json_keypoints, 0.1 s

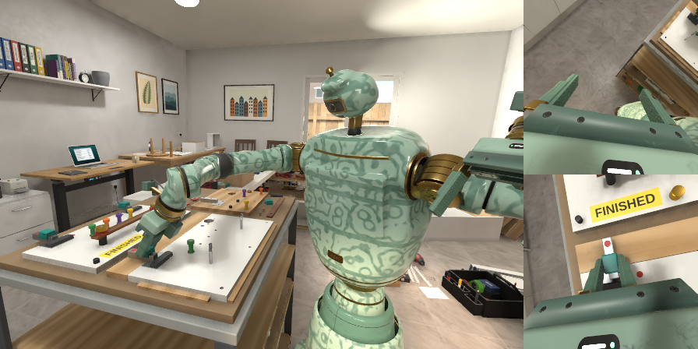R 676 -180 66, 33 -42 -84, -79 -62 0, 25. L 369 372 254, 54 -22 -81, -38 -92 -1, 110. Base. Camera 798 458 376, -58 -79 -20, -81 59 2
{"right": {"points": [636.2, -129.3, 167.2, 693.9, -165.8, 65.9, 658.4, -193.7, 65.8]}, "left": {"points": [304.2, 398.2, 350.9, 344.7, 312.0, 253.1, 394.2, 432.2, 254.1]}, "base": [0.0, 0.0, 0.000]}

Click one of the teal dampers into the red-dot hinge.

{"right": {"points": [635.4, -129.5, 165.1, 683.7, -173.4, 63.8, 667.2, -186.4, 63.7]}, "left": {"points": [304.5, 398.1, 350.9, 344.9, 311.9, 253.1, 394.5, 432.1, 254.1]}, "base": [0.0, 0.1, 0.000]}
